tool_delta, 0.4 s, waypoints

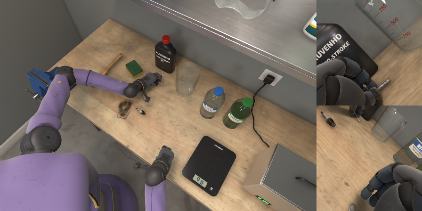R 14 844 170, 0 100 1, 46 -1 89, 19, tips 16 23 105, 26 57 107, 7 57 107. L -20 883 588, 28 89 35, -55 45 -70, 1, tips 27 -45 100, 26 -62 108, 7 -62 108. Camera 891, -1 89 45, 100 1 0

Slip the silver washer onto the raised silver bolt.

R506501510500500500499t500500500i500500500m500500500 L500503504499500500499t499496498i500509499m500509499
